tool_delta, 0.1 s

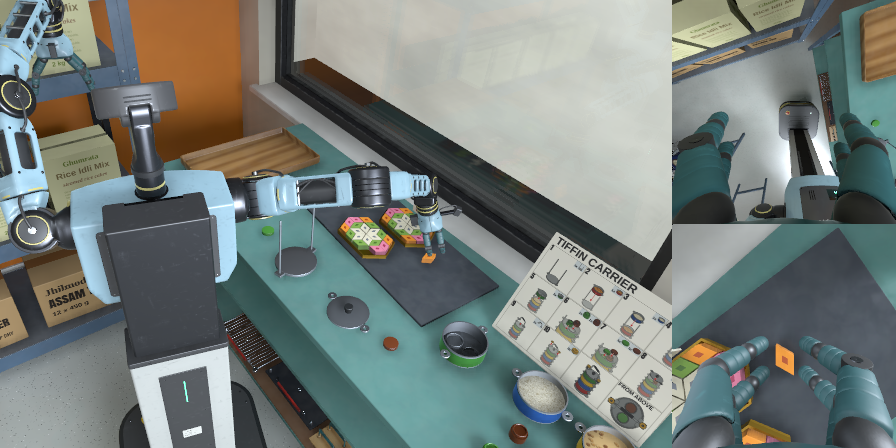R 370 1013 1193, 33 94 -1, -4 0 -100, 31, tips 19 -24 131, 19 24 131, -19 24 131, -19 -24 131. L -657 644 1309, 0 100 0, 94 0 35, 112, tips 19 66 131, 19 -66 131, -19 -66 131, -19 66 131. Base. Camera 1083, 5 62 78, 100 -8 0

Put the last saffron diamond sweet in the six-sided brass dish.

R506500503500501500500t500500500i500500500m500500500r500500500 L500500500500500500500 B500500500
